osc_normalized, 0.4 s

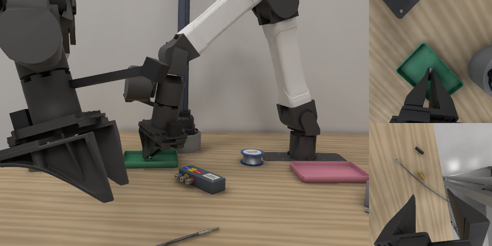R 522 -56 958, 14 27 -95, 99 -1 14, 75. L 112 -78 869, -12 -19 -97, -64 77 -7, 9. Camera 920 43 1119, -98 -4 -21, -4 100 0

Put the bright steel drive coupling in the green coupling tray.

[0.000, 0.000, 0.000, 0.000, 0.000, 0.000, -1.00, 0.004, -0.032, -0.005, -0.030, -0.008, -0.001, 0.88]
